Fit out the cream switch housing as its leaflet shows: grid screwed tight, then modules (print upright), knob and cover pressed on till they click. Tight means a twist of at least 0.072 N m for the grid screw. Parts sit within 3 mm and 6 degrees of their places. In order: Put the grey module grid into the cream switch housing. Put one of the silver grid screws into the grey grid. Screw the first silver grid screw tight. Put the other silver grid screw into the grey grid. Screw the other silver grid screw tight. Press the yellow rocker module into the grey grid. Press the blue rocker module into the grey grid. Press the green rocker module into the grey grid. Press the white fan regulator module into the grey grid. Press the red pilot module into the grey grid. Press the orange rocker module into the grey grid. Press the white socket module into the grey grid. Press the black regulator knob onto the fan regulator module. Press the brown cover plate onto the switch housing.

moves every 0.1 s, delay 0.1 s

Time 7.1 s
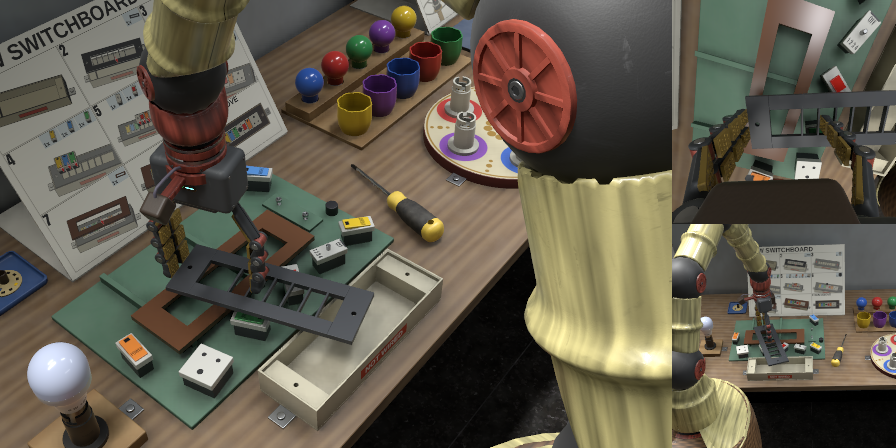C543 R464670412499600500590501457097e500518357

R537498499500537499500
R537498499500537499500
R536498499500537500500
R537499498500536499500
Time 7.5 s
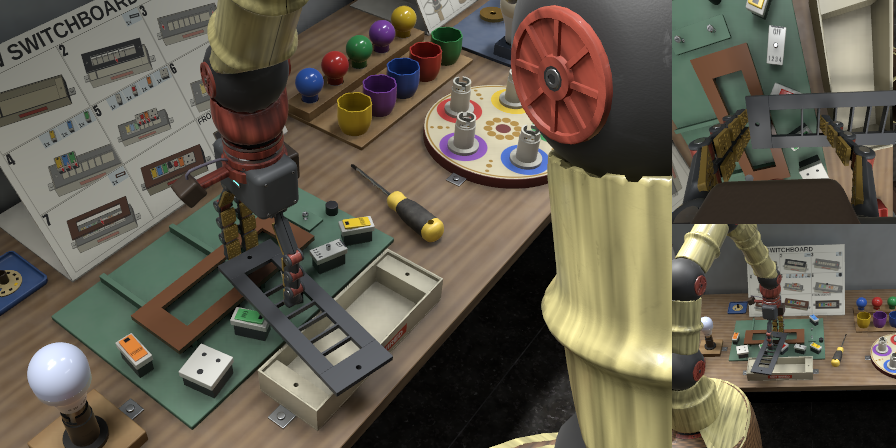C543 R479670412499600500555501417097e508515358

R536498499500536499500
R536498499500537499500
R536498499500537500500
R537498499500537499500
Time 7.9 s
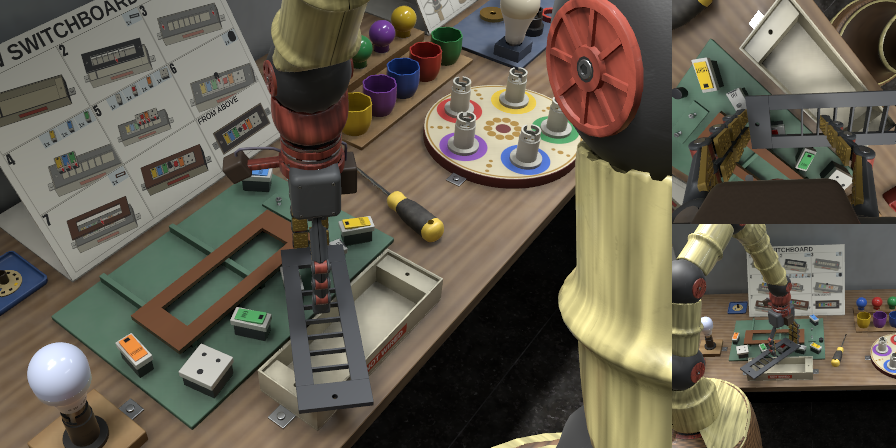C543 R494670411499600500505500400097e516513358

R536498499499536499500
R533498499499534499500
R529499499500529499500
R520503499500521499500
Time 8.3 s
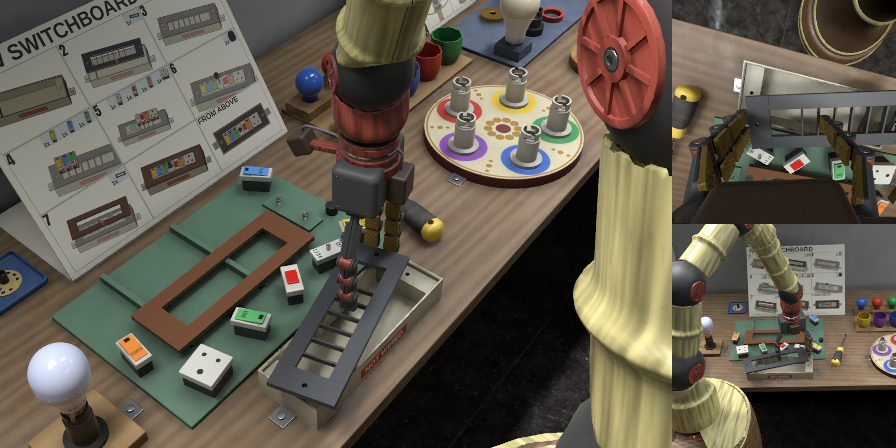C543 R509670411499600500455499411097e524511358

R512506498500512500500
R505505498500505500500
hold
hold
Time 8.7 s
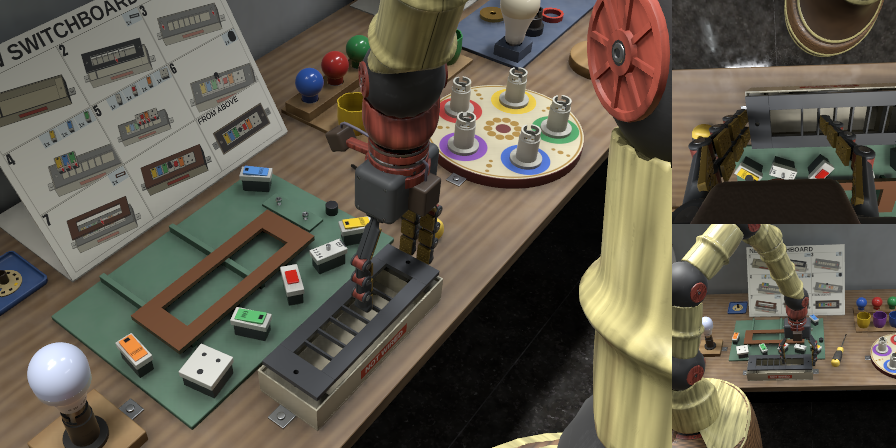C543 R515672411499600500437499423097e527512360

hold
hold
R500499499
R499499498
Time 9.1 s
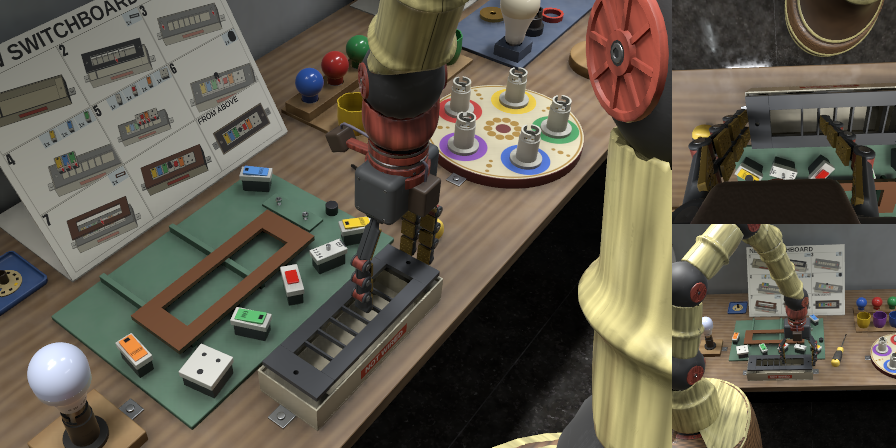C543 R515672411499600500437499423097e527512360

hold
hold
hold
R500500498500501499500
R500502499500501498500
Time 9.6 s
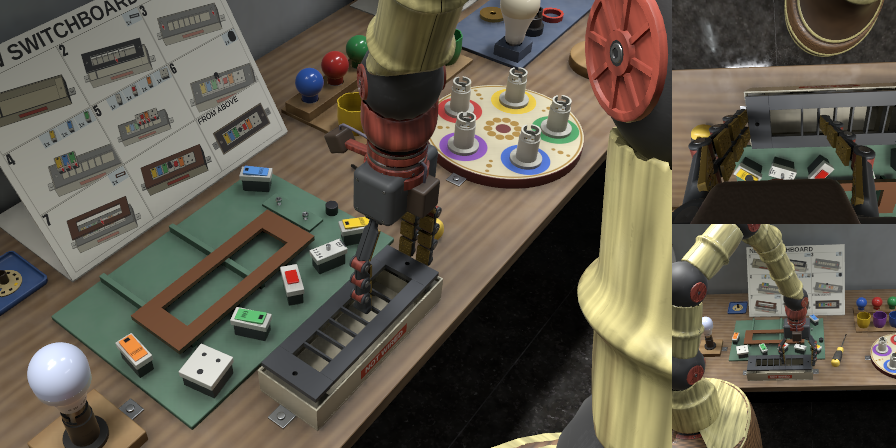C543 R515673411499600500437499423097e527512360

R500503499
R500503499
hold
hold
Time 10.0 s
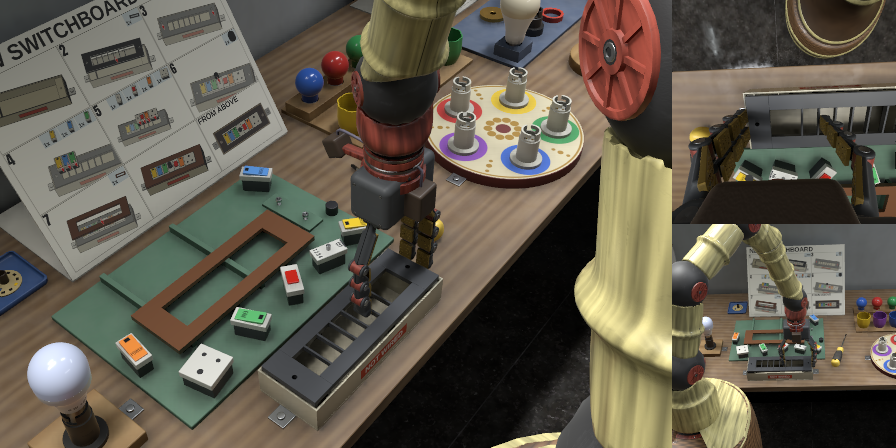C543 R515674411501600500436501423097e526514361

hold
R500499498501500500510
R500499499501500500507
R500498499500500500500
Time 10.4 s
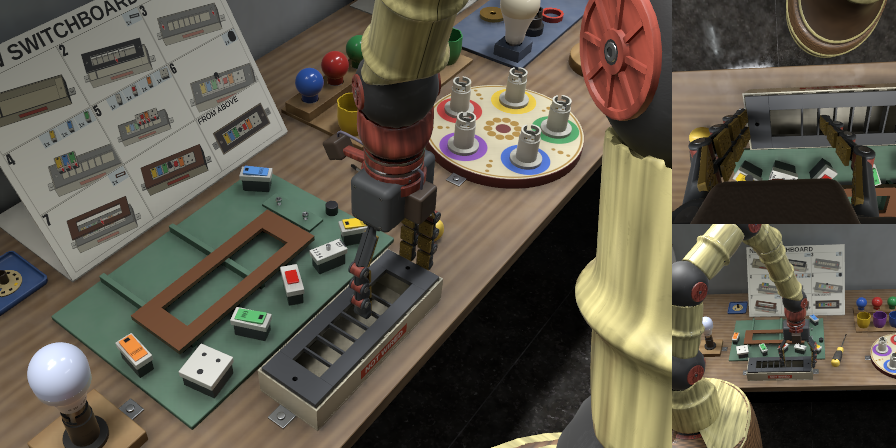C543 R515675411501600500436501423097e526514361

R500498499
hold
hold
hold
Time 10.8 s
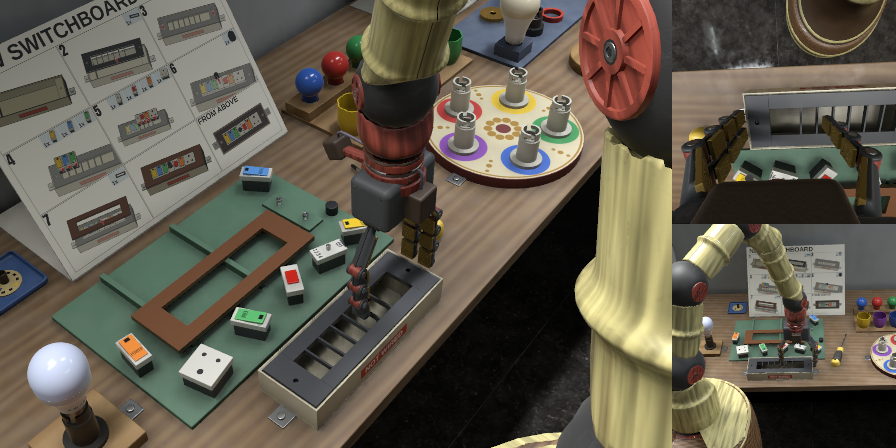C543 R515675411501600500436501423104e526514361

hold
R499488500500497500500
R497480502500492500460
R493482508500481500460
R491492511500471500460
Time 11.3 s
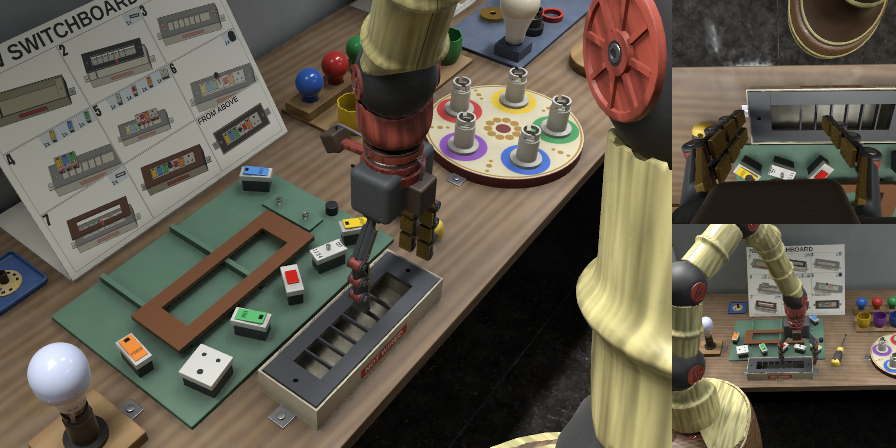C543 R515671411501600500440501420104e526512359

R489498515499464500500
R488499516499462501460
R487499516500462501460
R488498516500461501460
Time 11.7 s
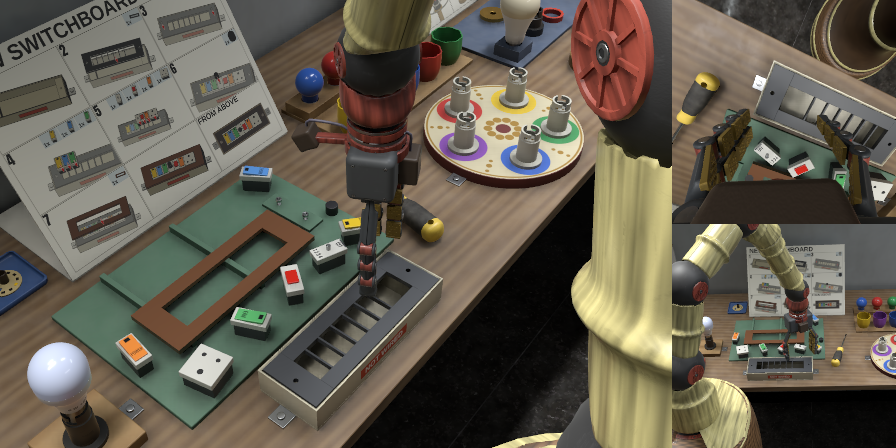C543 R510669417501600500483500401088e524513361

R488497516500461500460
R488498515500461500460
R487498516500461501460
R487498516500461501465
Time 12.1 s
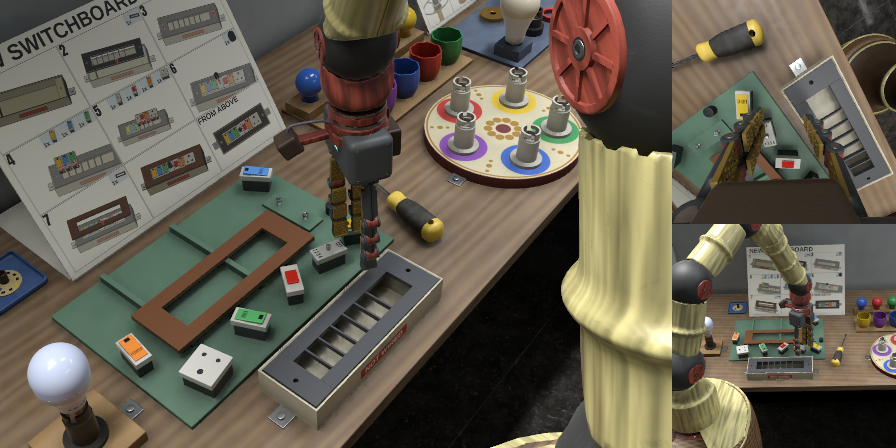C543 R505669424501600500538499408052e522516364

R488498517501461501500
R488499515500461501500
R487498516500461501500
R487498516500461500500
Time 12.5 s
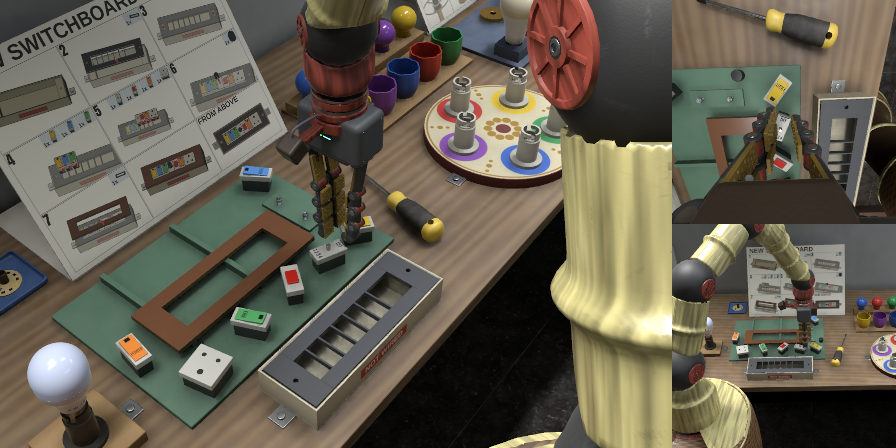C543 R500669432500600500582500442016e519519368

R488498516501460500500
R488499515501460501500
R488498516500461501500
R488498516500461501500
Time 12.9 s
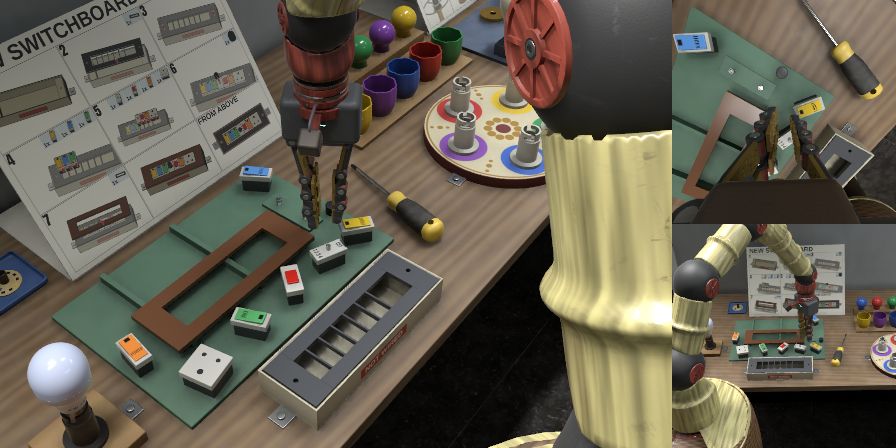C543 R495669439500600500600500496017e517522371

R487498517501461500500
R487499515501461500500
R488499515500463501500
R490501513500466501500
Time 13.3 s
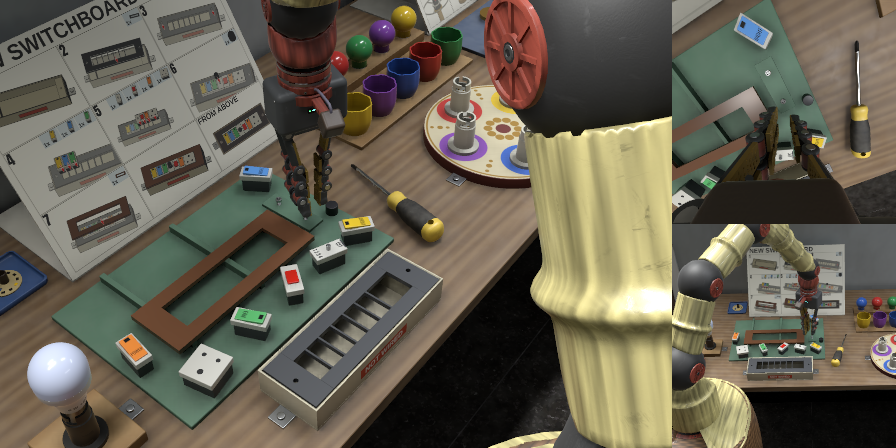C543 R490669446500600500587500549017e514527374

R493509509501476500500
R496516504501487500500
R499512500
hold
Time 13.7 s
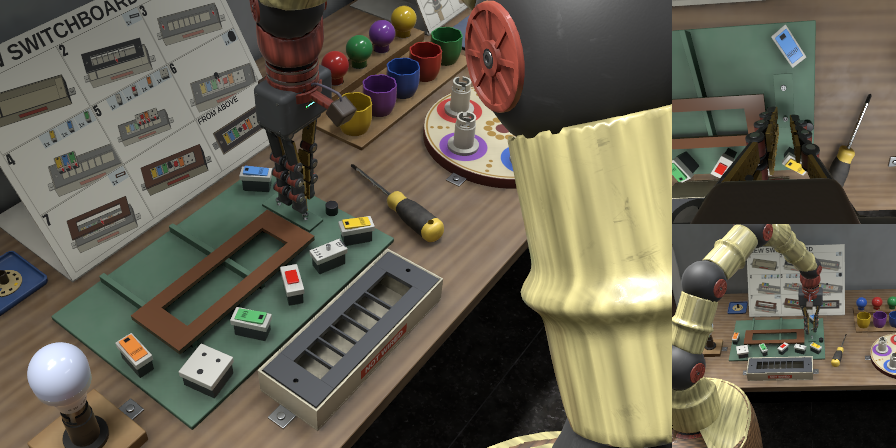C543 R486673451500600500564500577017e512532378

R500497499
hold
R500499499
R501502499
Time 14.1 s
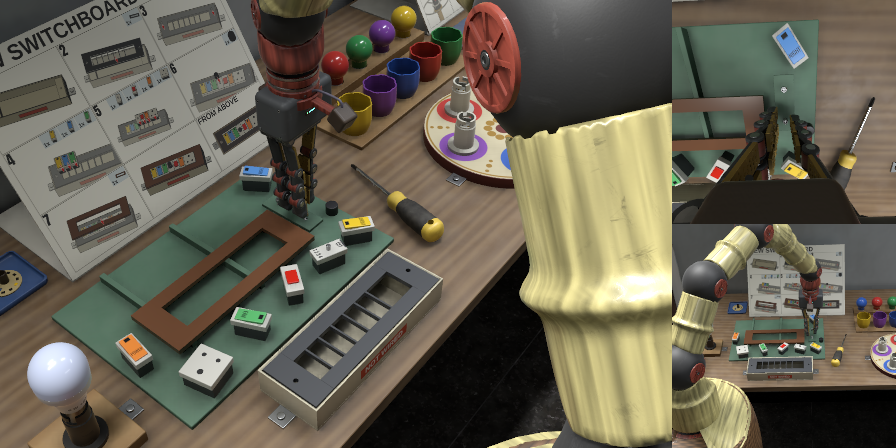C543 R486675451499600500564500577017e512533378

R502505499
R501507499
R500506499501500500500
R500503498
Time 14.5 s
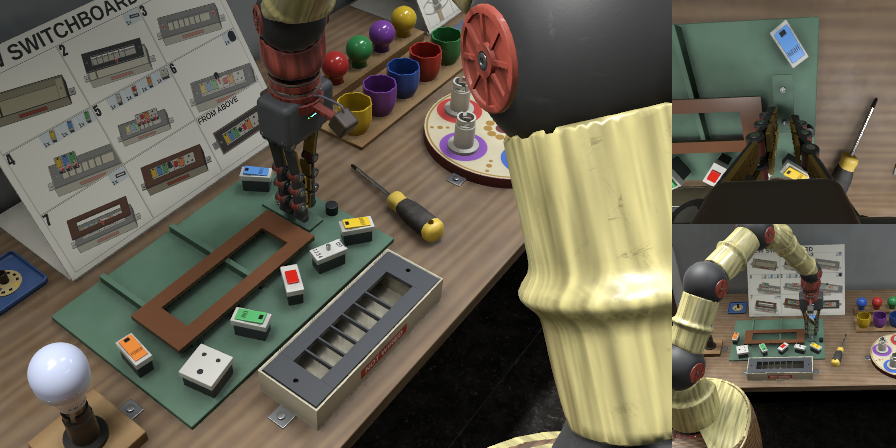C543 R487677451499600500564500577017e512534379

hold
hold
hold
R500499499500500500490
R500501499
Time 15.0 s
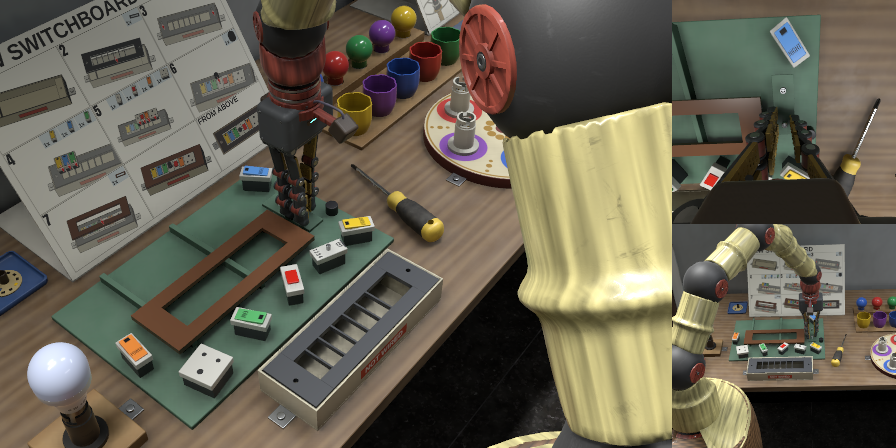C543 R487678451499600501564500577017e512535379

hold
hold
hold
hold
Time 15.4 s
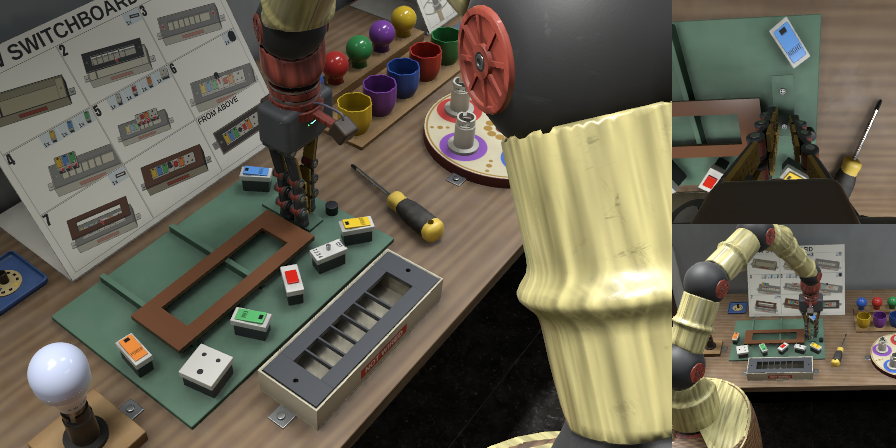C543 R487679451499600501564500577013e512535380

hold
hold
R500486499500499500497
R502474498500497500500
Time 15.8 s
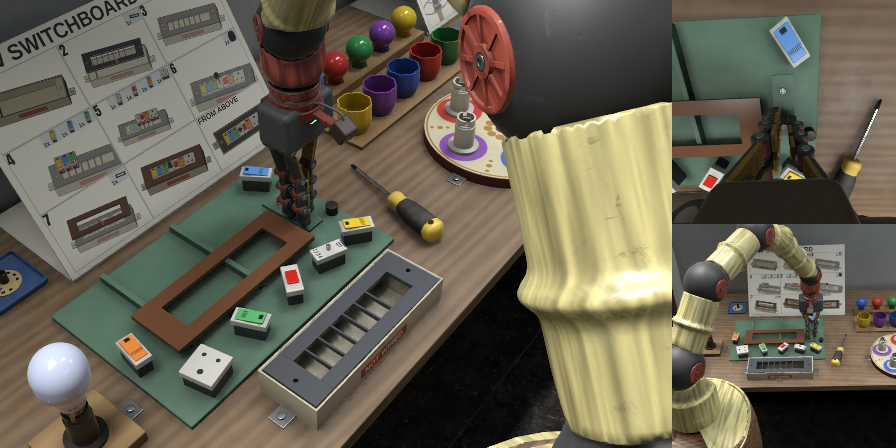C543 R487679451499600501564500577008e512535380

R506467494500490500500
R512471487500481500500
R516482482500471500500
R519492479500465500500
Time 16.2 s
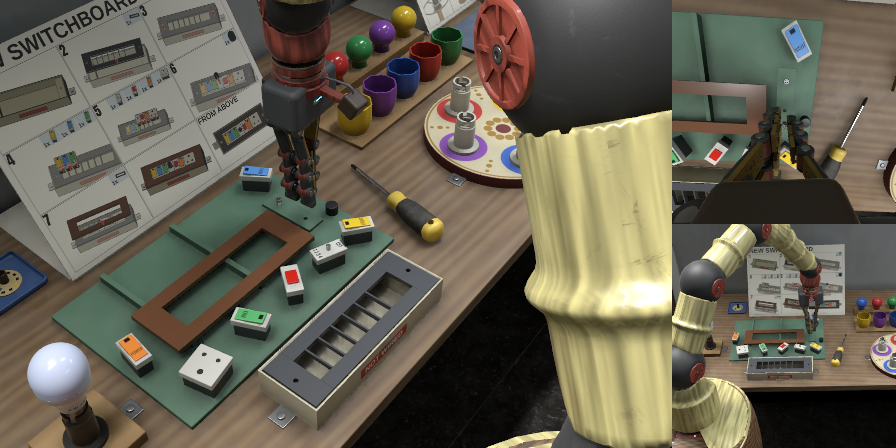C543 R489669449499600501552500585008e514527375

R521499477499462499500
R522498478500461499500
R522498477500461500500
R521497477500461500500
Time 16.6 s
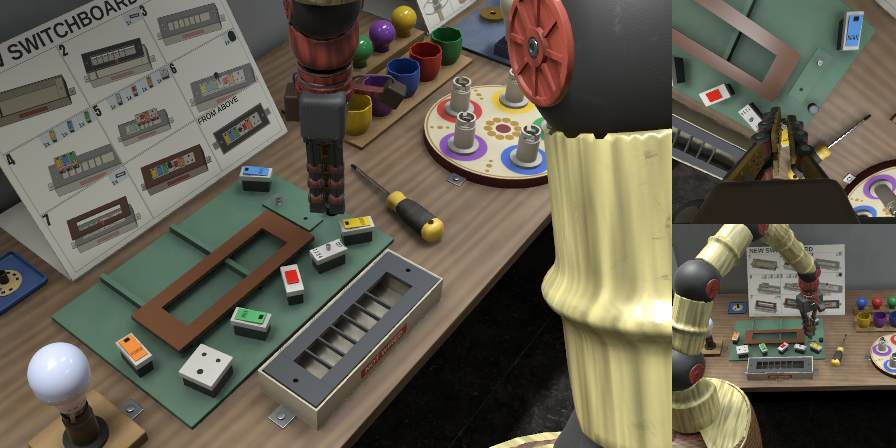C543 R498667440500600501503500600008e519521370

R522498477500461499500
R522498478500461499500
R521498478500462500500
R521499477500462500500
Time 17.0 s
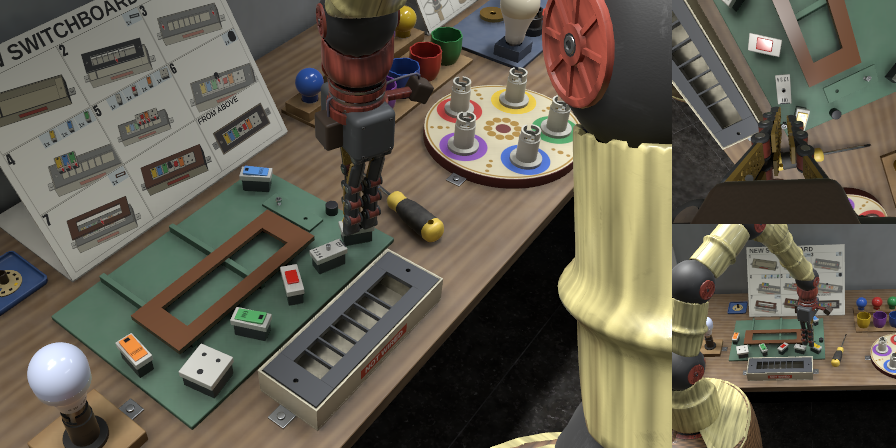C543 R506667431500600501449499586008e523516366

R522498477499461500500
R521498477499461499500
R520498479500464499500
R517499481500468500500
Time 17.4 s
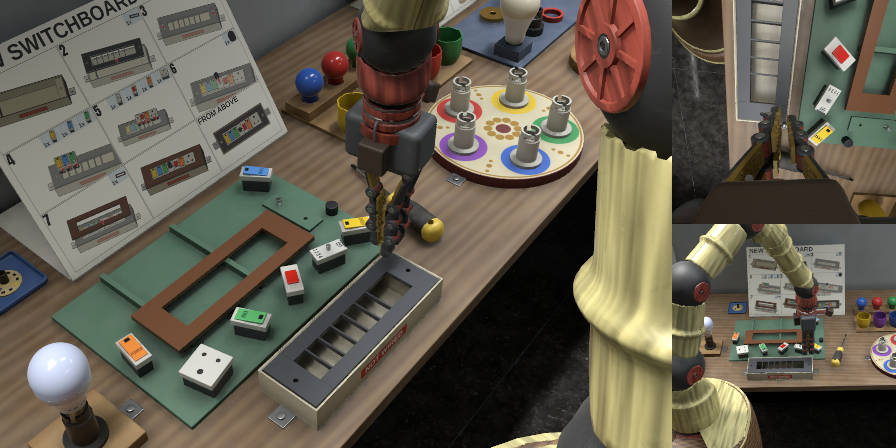C543 R515667422499600500412499547008e528513361

R512505486500477500500
R508510492500487500500
R503508496500494499500
Re499502507
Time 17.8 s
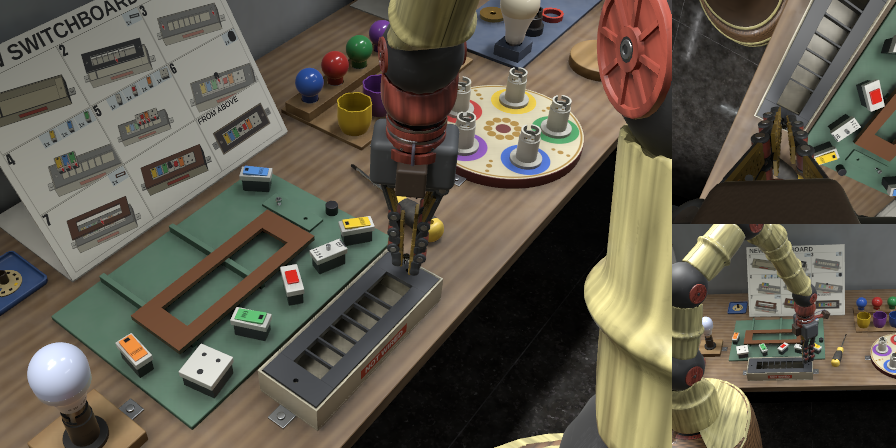C543 R521669416499600500401499514008e530512360

hold
hold
hold
hold
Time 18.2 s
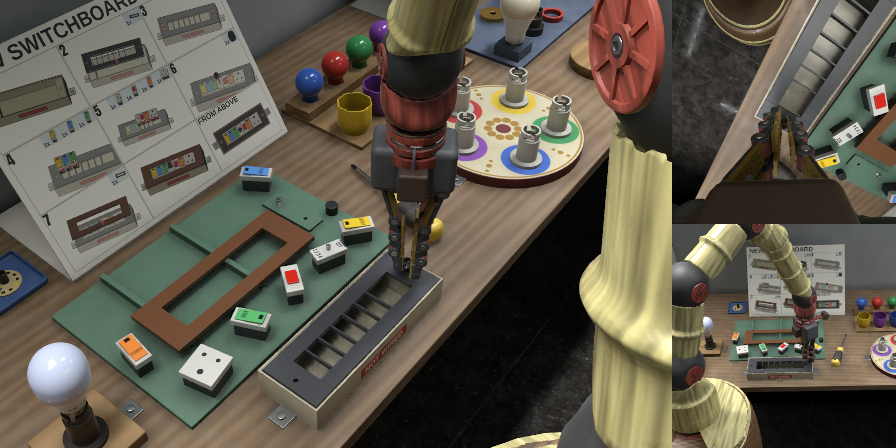C543 R521670416500600501401500513008e530512361

R501499499500500501500
R502500499
R502501498
R501501498
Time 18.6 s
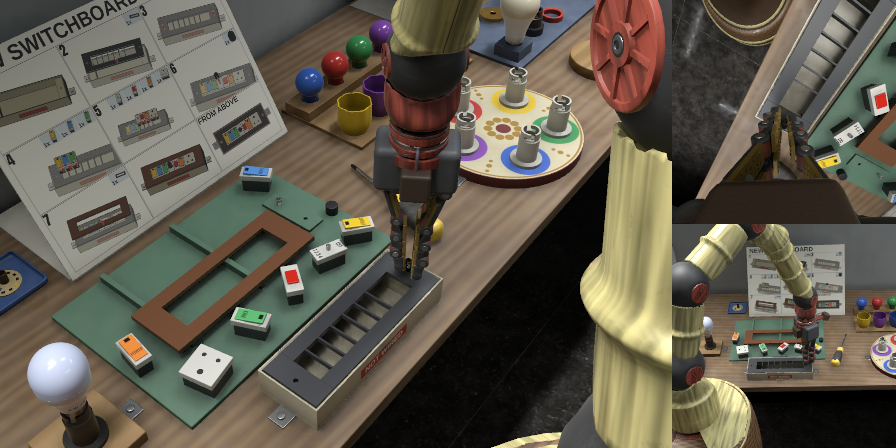C543 R521671416499600500401499513008e531512361

R500502498
R499502499
R499502499
R500502499
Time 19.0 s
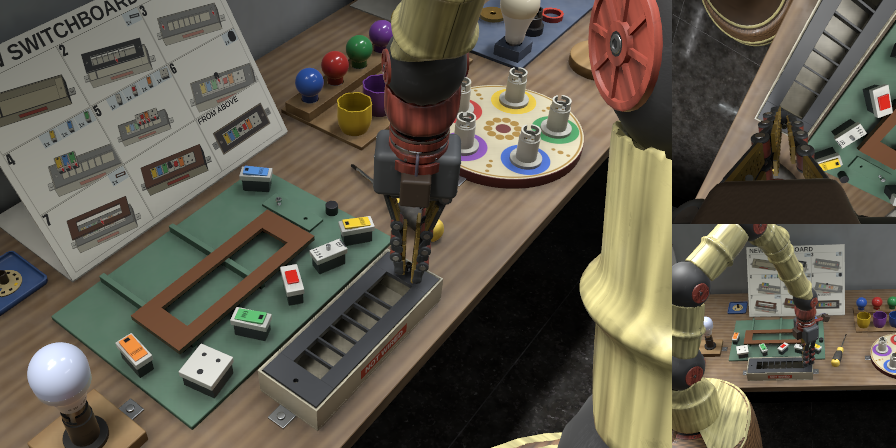C543 R521672416499600500401499513008e531513362

R500502498
R500501499
R500500499
hold
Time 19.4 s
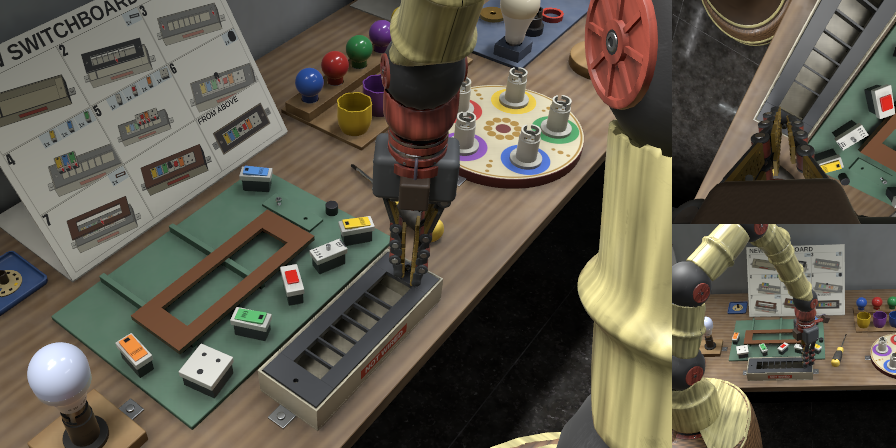C543 R521673416499600500401499513008e530514363

hold
R499500499500523500500
R498500499500546500500
R497500500500558500500
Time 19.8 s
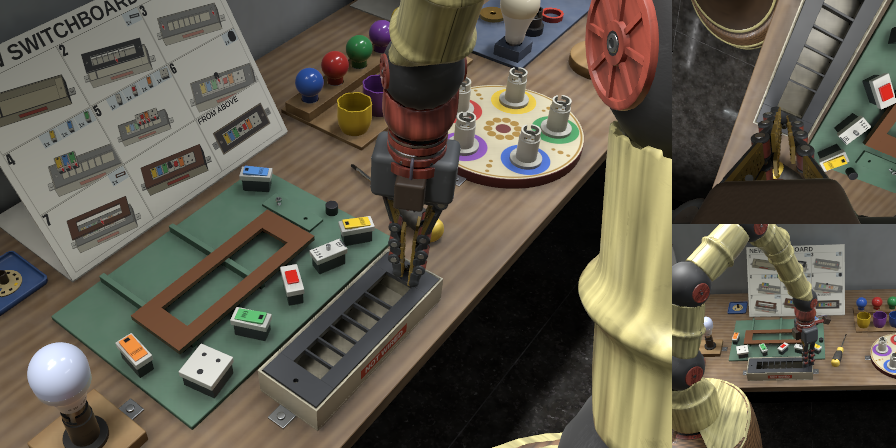C543 R521673416499600501405499532008e530514363

R498500500500559500500
R498500501500560500500
R499500501500560500500
R499500501500560501500
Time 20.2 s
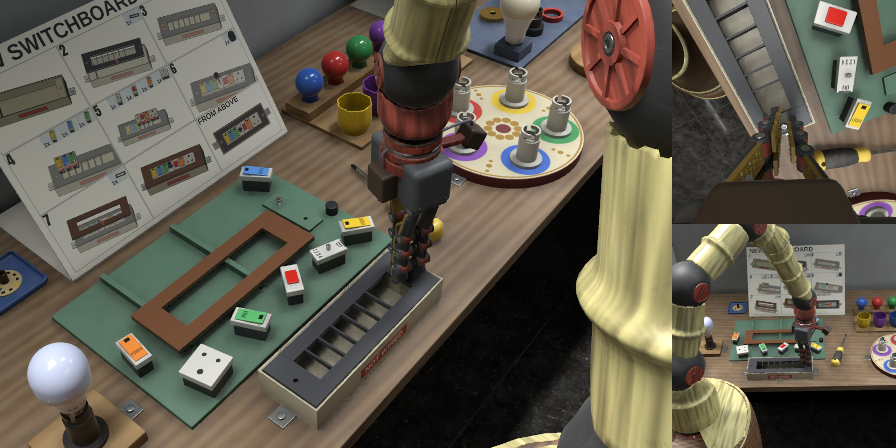C543 R520673417500600501460499592008e529514363

R500500501500559501500
R500500501500559501500
R501500501499559500500
R501500501499560500500
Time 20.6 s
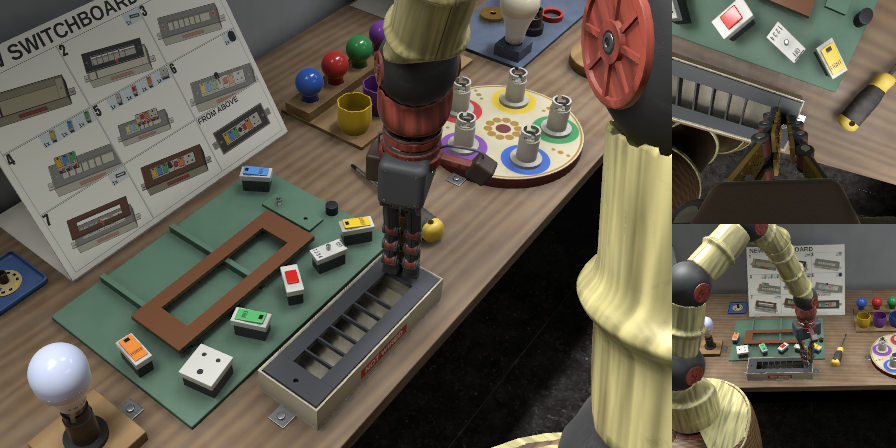C543 R520673418499600501541499591008e529515363

R502500500500560500500
R502500500500559501500
R502500499500559501500
R503500499500560500500
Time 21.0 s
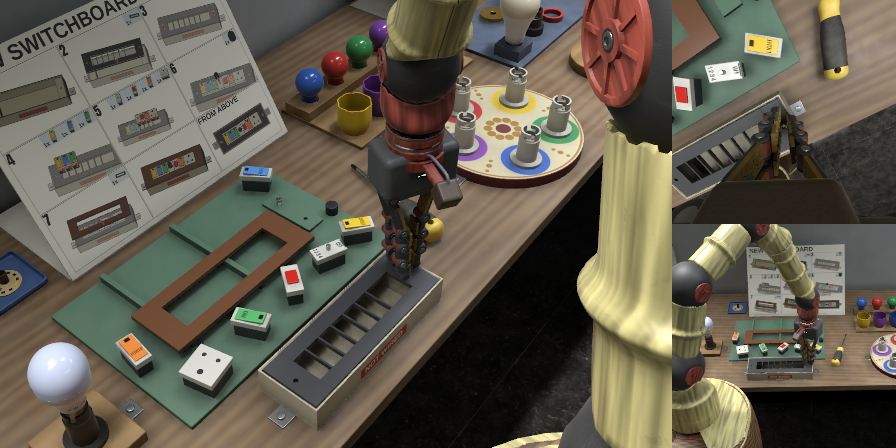C543 R521673419499600501595501530008e530515364

R503500498500560500500
R502500498500559500500
R502500497500559500500
R502500497500559500500
